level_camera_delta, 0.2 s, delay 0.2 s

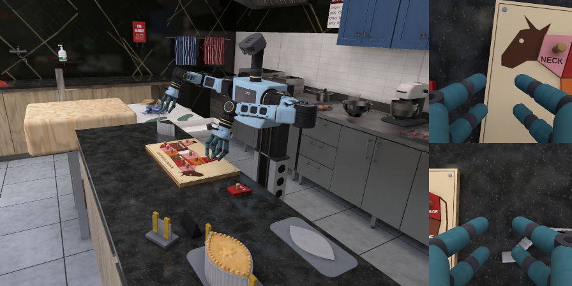R -276 429 1732, -37 90 -21, -48 0 87, 24, tips 19 -20 131, 19 20 131, -19 20 131, -19 -20 131. L 11 503 1220, -33 91 -23, -57 0 82, 28, tips 19 22 131, 19 -22 131, -19 -22 131, -19 22 131. Base. Camera 612, 1 34 94, 100 -3 0

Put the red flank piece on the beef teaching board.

R500500500500500500499i500500500m500501500r500499500 L564505409500503498499t500500500i500500500m500500500r500500500 B500500500
